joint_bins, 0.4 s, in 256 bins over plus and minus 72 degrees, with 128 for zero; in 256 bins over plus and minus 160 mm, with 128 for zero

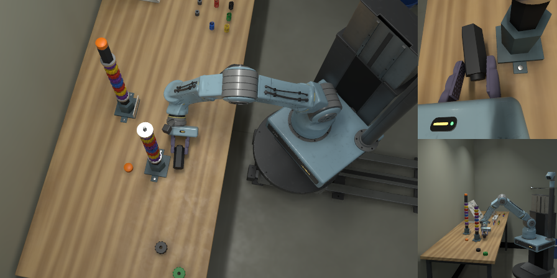R joints 21 45 -26 109 -66 -94 -120, 554 -187 757, 58 64 -50, 74 -67 -1, 36. Torso joints 328. Base. Camera 760 268 2211, -21 -27 -94, -80 60 1

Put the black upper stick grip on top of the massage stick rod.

128 129 127 128 129 127 127 79 150 128 128 128
